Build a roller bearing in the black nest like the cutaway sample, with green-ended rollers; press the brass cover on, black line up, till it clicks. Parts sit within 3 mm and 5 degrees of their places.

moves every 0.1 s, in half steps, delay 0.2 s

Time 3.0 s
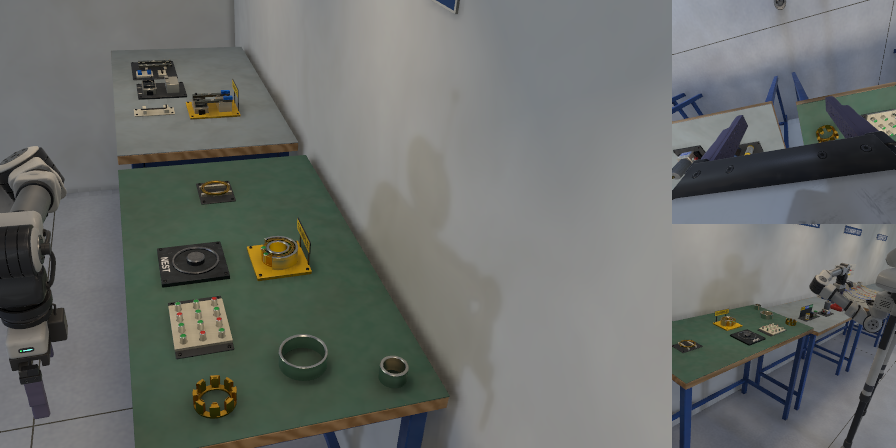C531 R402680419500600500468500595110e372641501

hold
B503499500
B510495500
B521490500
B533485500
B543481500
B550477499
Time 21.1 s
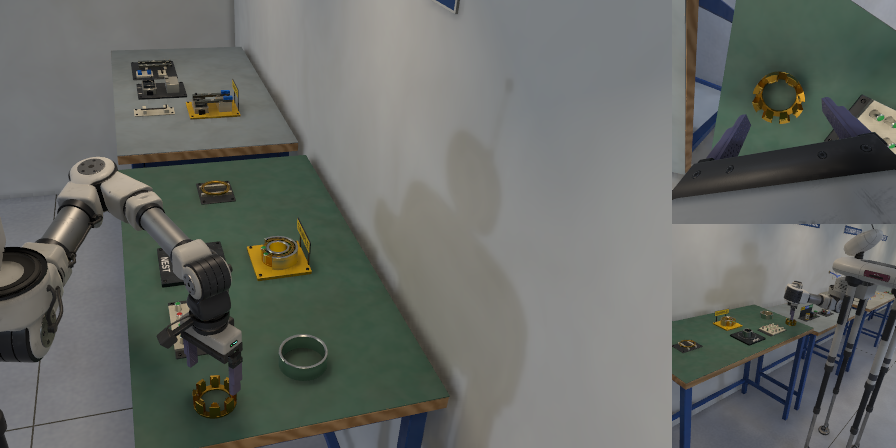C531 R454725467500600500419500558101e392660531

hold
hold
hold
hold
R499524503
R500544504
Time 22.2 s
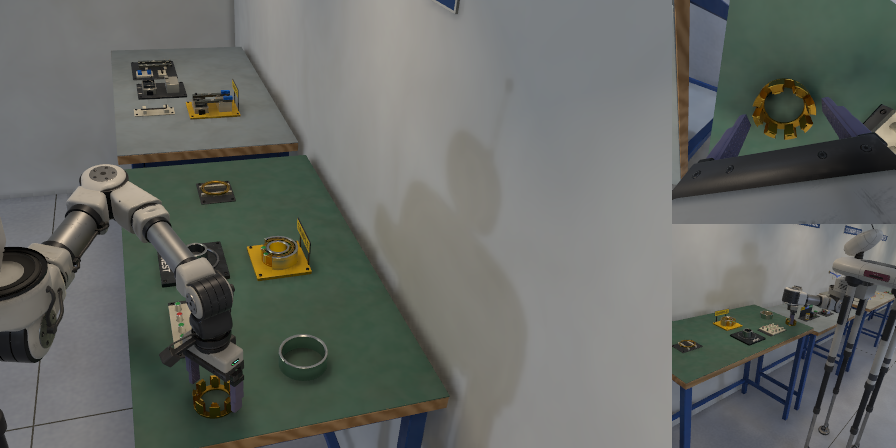C531 R454733467500600500419500558101e393663532

hold
hold
hold
hold
hold
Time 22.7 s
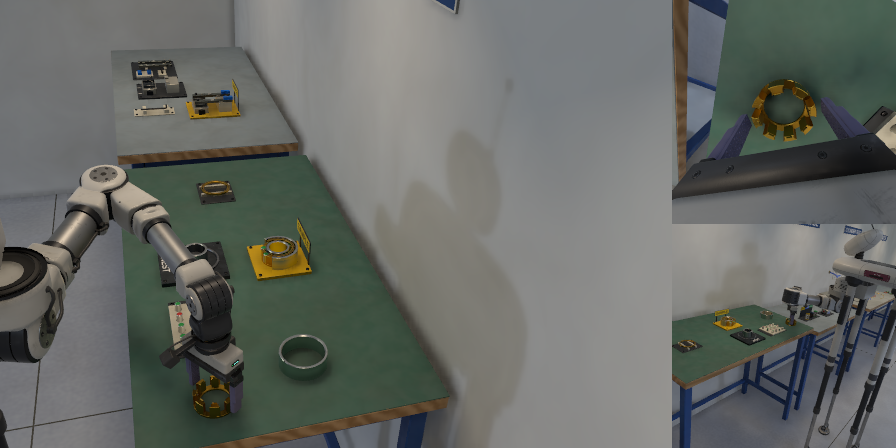C531 R454734467500600500419500558084e393664532

hold
R500474500
R499446503
R495424519500498500490
R488422540500496500500
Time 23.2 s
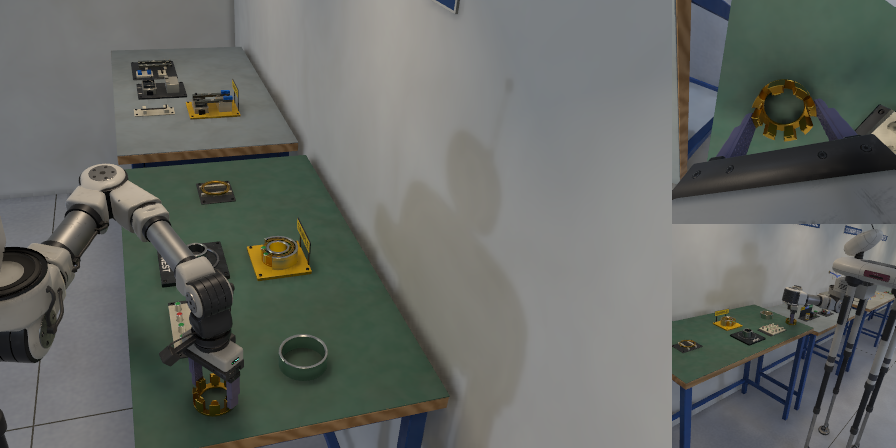C531 R454729467500600500419500558082e392661531

R481444569500496500500
R476472592500496500500
R470492606500496500500
R469498608500496500500
R469500608502496499500
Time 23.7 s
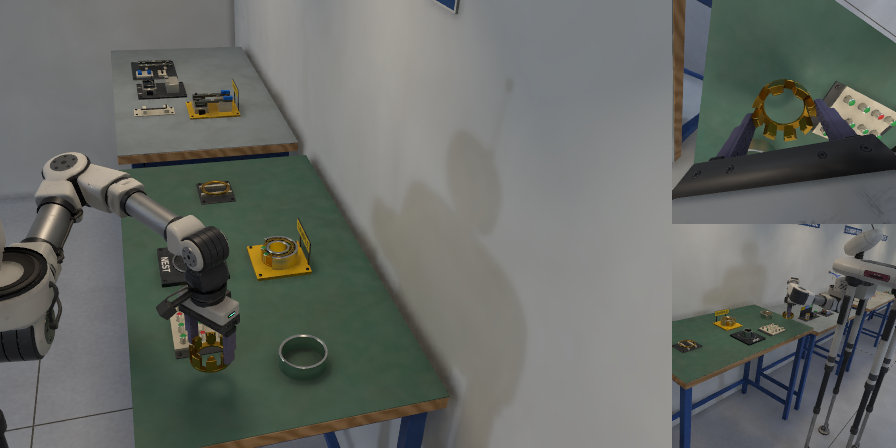C531 R449717485500600500417500555082e371658531

R471500607502496499500
R469500608501496502500
R469498608501496502500
R471498607
R470498606502496499500
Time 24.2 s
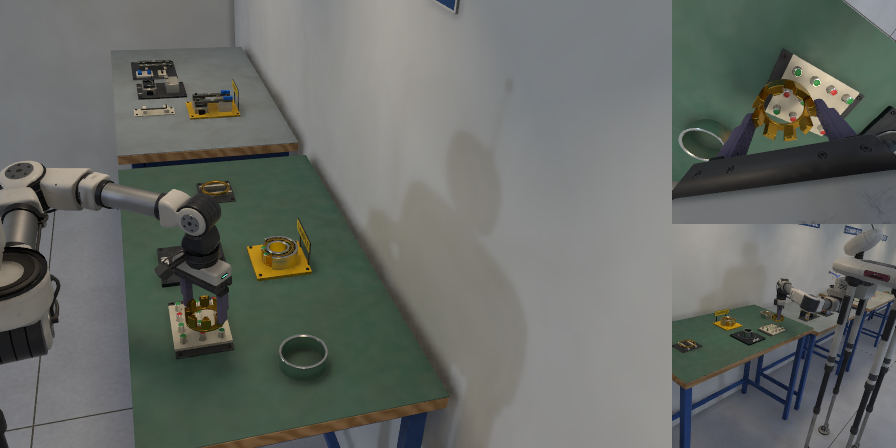C531 R442717513500600499415500553082e353662527

R470498606
R469498608500496500500
R471498607500496500500
R471498607502496499500
R470498606503496501500
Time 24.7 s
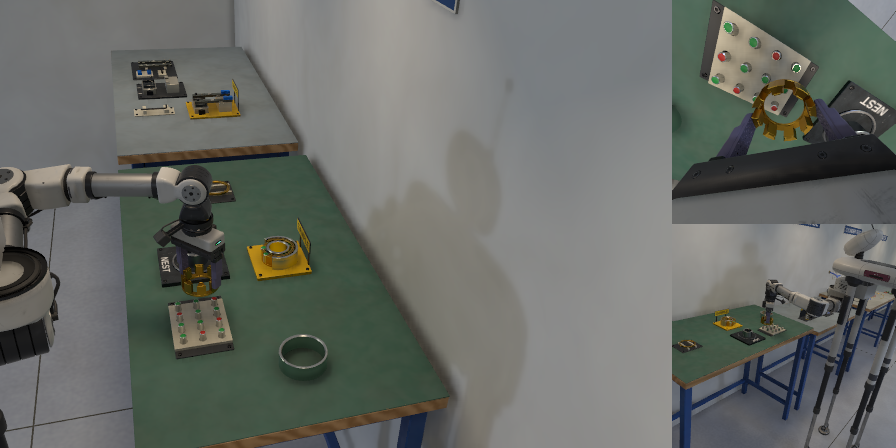C531 R434717540500600499413501550082e346665524

R470498606501496502500
R471498607500496500500
R473500602502496499500
R476506584
R484510561503498501500
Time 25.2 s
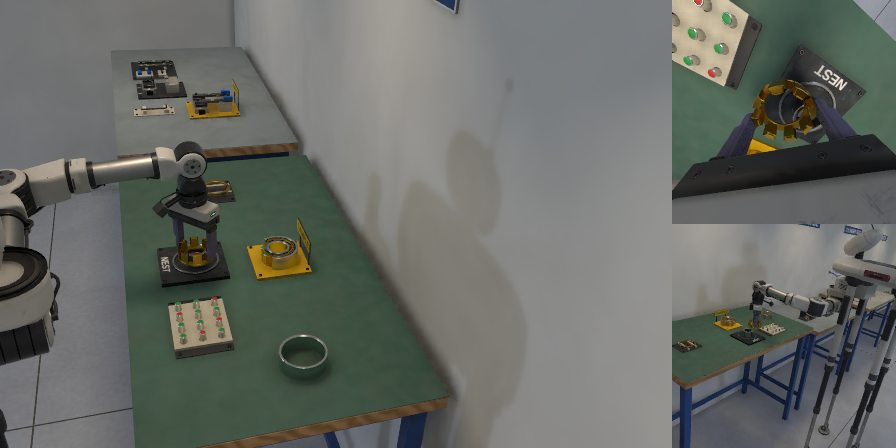C531 R426718568500600499412501547082e347665525

R492510534
R500506511
R502502499
hold
hold
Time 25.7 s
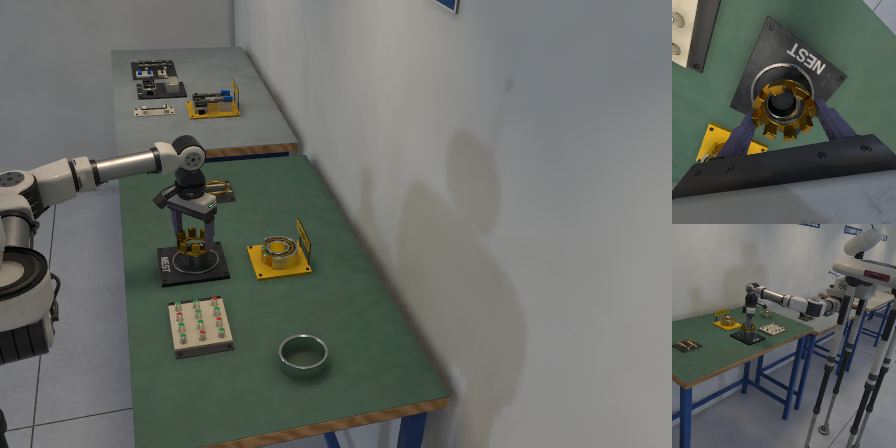C531 R424720576500600500411500546082e350667526

hold
R500498500
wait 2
R502500499500498500500
R501506497
R501520497
R500532500
R500538500
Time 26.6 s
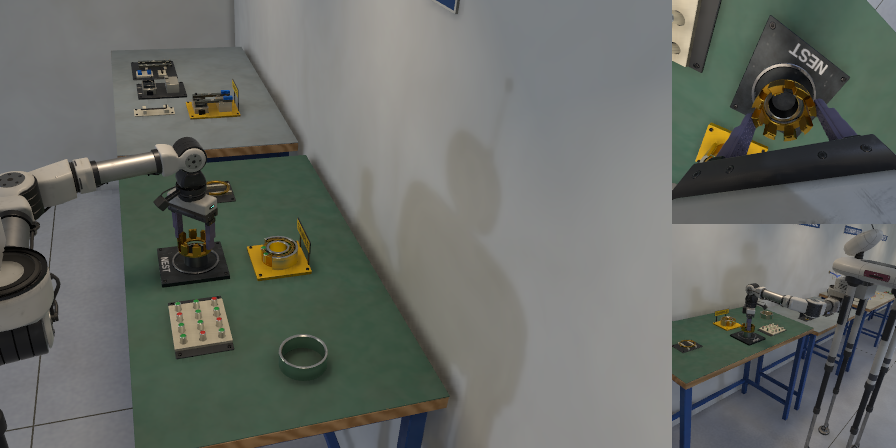C531 R425722576500600500411500545082e350668526

R500538500
R500528500
R500516500500500500514
hold
R499504498
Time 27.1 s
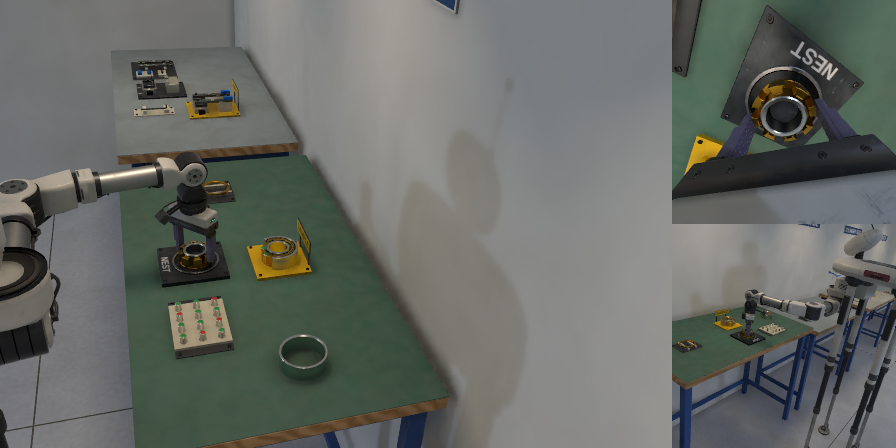C531 R425730576500600500411500545082e349672526

hold
R500502500
hold
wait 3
R500476500
R503456497500500500514e503486501
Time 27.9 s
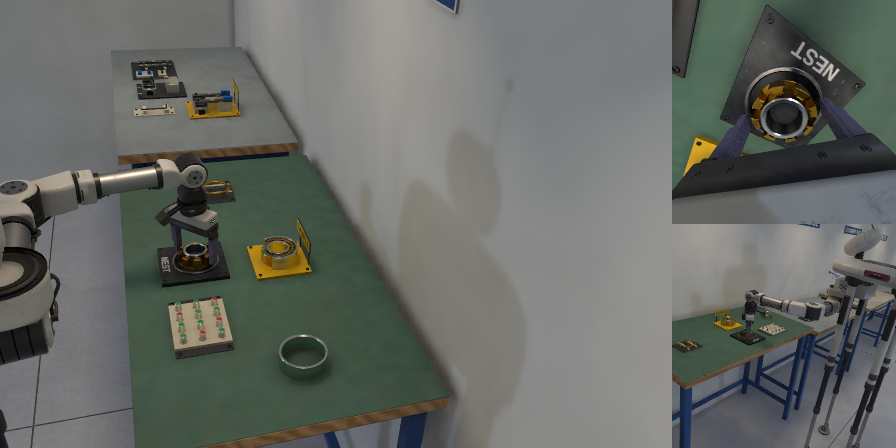C531 R425731576500600500411500545096e349672526

R516452482
R534468462499498498500
R554484438
R568492424500498500500
R575498415500498500500
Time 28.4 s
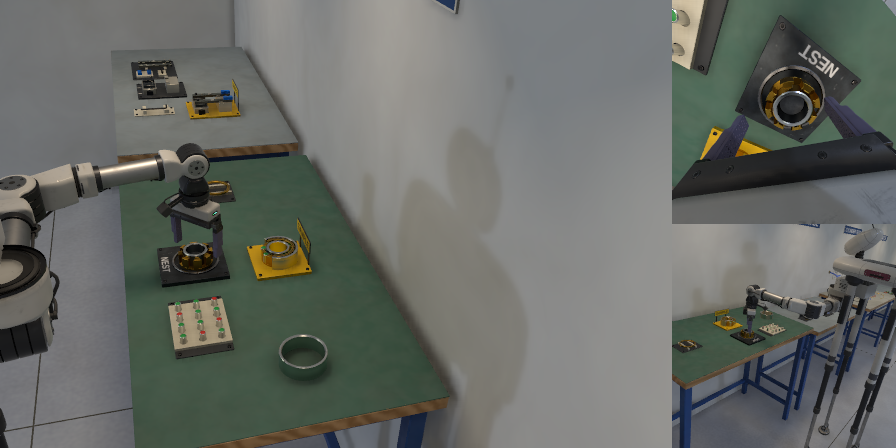C531 R429722571500600500410500545110e351668527

R577500414500496500500
R577500414
R577500414498498501500
R577500414498498501500
R577500414499496498500
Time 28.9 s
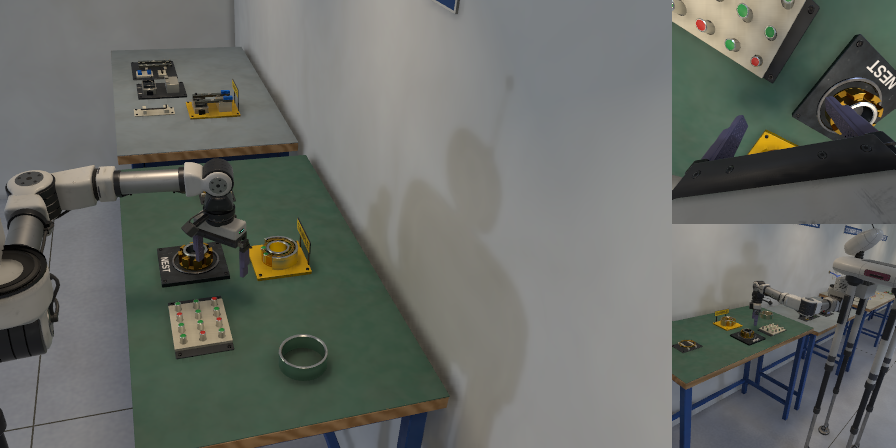C531 R448722549500600501409500543110e362667530

R575500415
R575500415
R576500412498498501500
R577500414
R575500415500496500500
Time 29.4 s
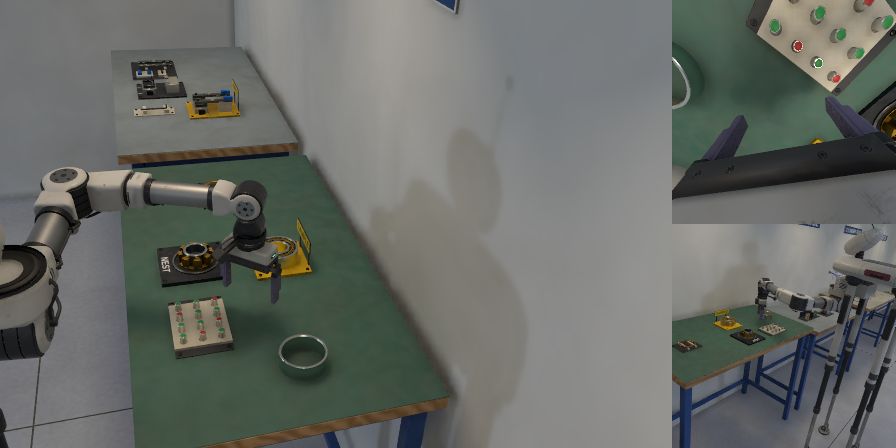C531 R468722527500600500409500541110e380666532

R575500415
R577500414499498498500
R574504417499498498500
R560510431
R544516449500498500500
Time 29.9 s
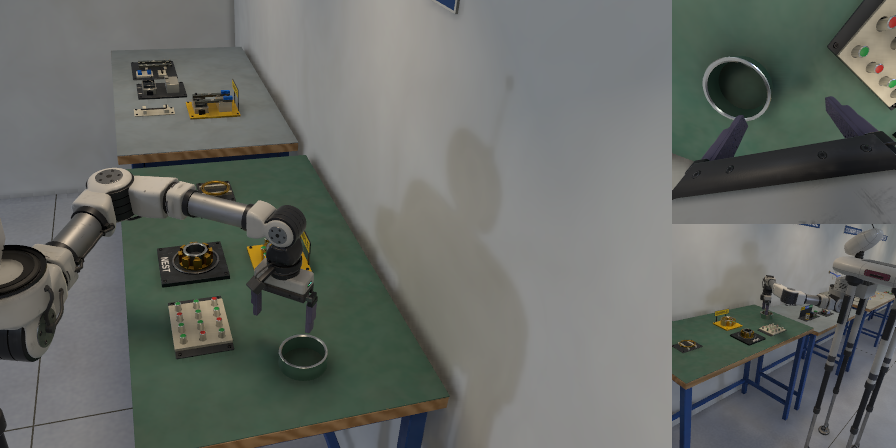C531 R487722505500600500408500538110e403665530

R523516473
R507510491
hold
R499500503
hold
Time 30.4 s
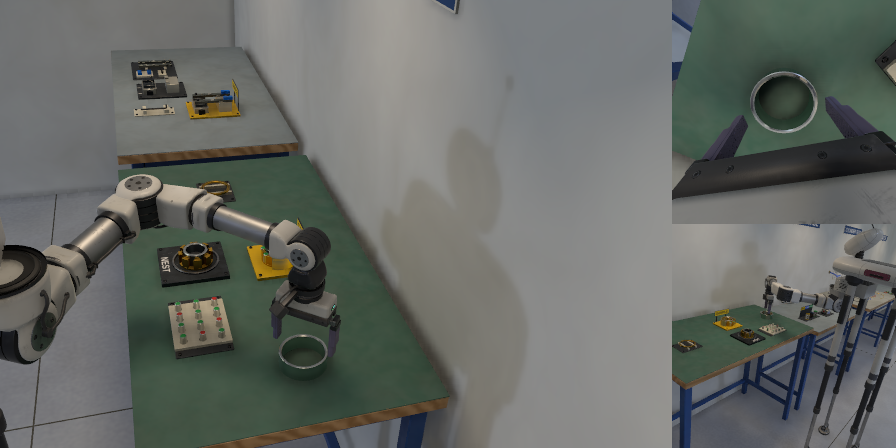C531 R495725496500600500407500537110e411666528

hold
R500500500
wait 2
R499526498
R499550498
R499546498
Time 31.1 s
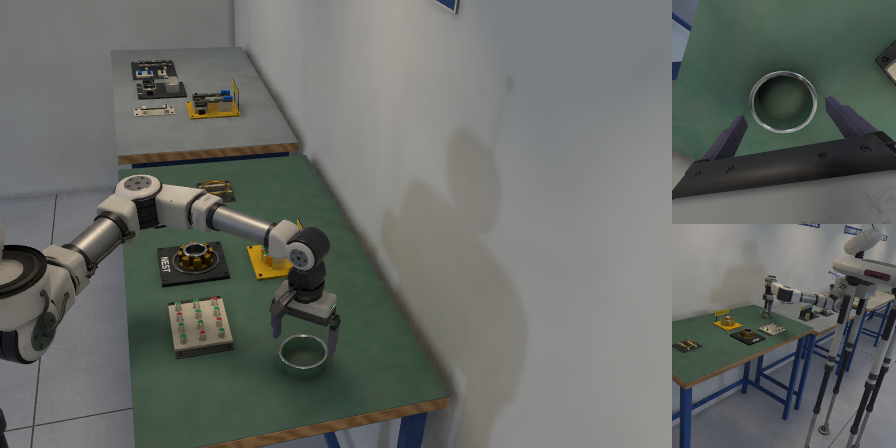C531 R495727496500600500407500537110e411667528

R499524498500500500479
R499508498
R500504500
hold
hold
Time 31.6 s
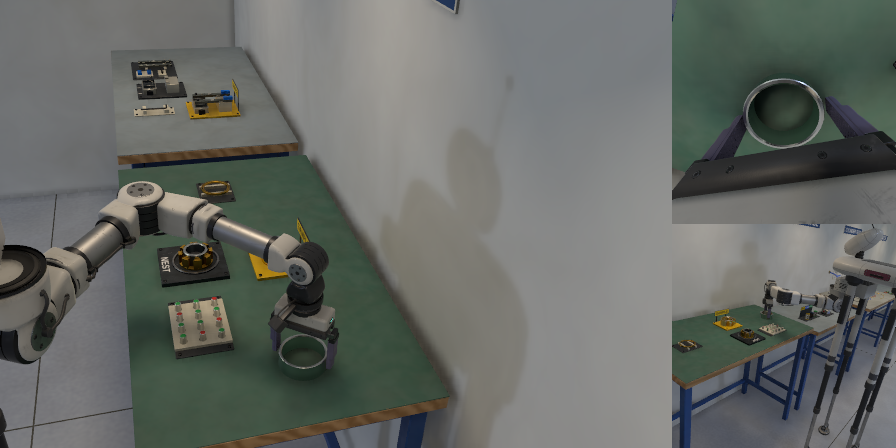C531 R494733495500600500407500537110e411670528

R500500500
hold
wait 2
R500472500e500496500
R497444503e496478500
R485420517e482466503
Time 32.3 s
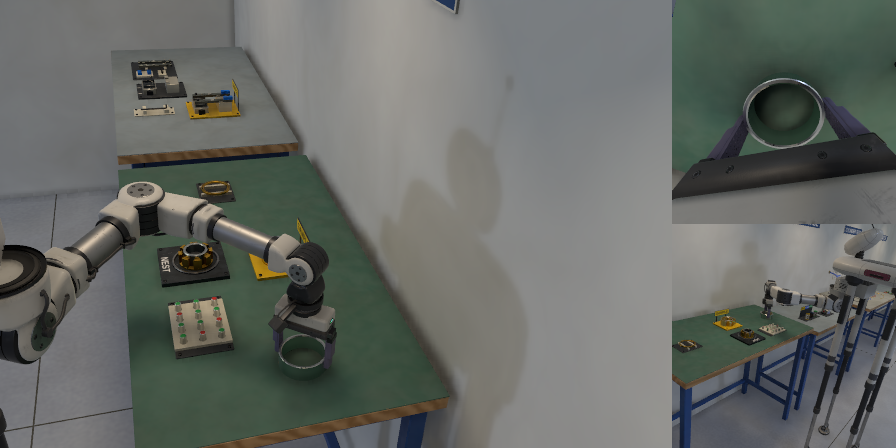C531 R495732495500600500407500537100e411670528

R469418535e460464508
R449440558e436476514
R433474578e414490517
R426492587
R424496588
